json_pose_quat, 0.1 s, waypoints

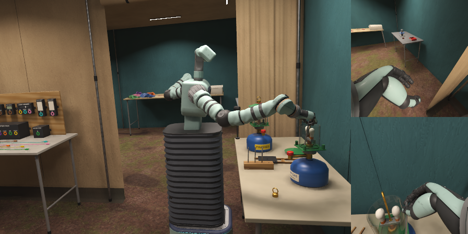R 606 -483 330, 25 70 -67, 94 -33 0, 1, tips 13 33 104, 18 48 104, 3 46 102. L -3 621 388, 65 -19 -74, -8 -98 19, 30, tips 13 -18 104, 18 -61 105, 3 -60 105. Base. Camera 244 -1858 638, -20 96 -18, 98 19 -7
{"right": {"position": [0.606, -0.483, 0.330], "rotation": [0.235, -0.744, -0.529, -0.333], "gripper": 0.001, "thumb": [0.013, 0.033, 0.104], "index": [0.018, 0.048, 0.104], "middle": [0.003, 0.046, 0.102]}, "left": {"position": [-0.003, 0.621, 0.388], "rotation": [0.103, 0.933, -0.002, 0.346], "gripper": 0.030, "thumb": [0.013, -0.018, 0.104], "index": [0.018, -0.061, 0.105], "middle": [0.003, -0.060, 0.105]}, "base": [0.000, 0.000, 0.000]}

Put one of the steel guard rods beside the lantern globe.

{"right": {"position": [0.606, -0.484, 0.324], "rotation": [0.238, -0.745, -0.528, -0.331], "gripper": 0.000, "thumb": [0.014, 0.035, 0.103], "index": [0.018, 0.047, 0.103], "middle": [0.003, 0.045, 0.102]}, "left": {"rotation": [0.105, 0.932, -0.001, 0.346], "index": [0.018, -0.060, 0.105], "middle": [0.003, -0.061, 0.105]}}
